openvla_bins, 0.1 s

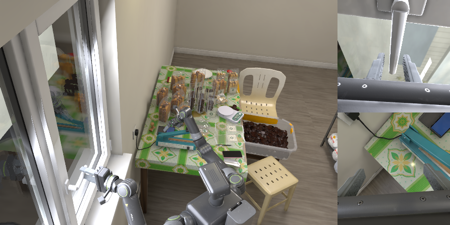R 17 108 2258, -46 52 73, 72 -26 64, 110. L -358 256 1331, -91 -24 33, -1 -80 -61, 34. Camera 1751, 5 -79 -61

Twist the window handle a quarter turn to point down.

128 128 128 128 128 128 255 126 127 130 128 128 128 79
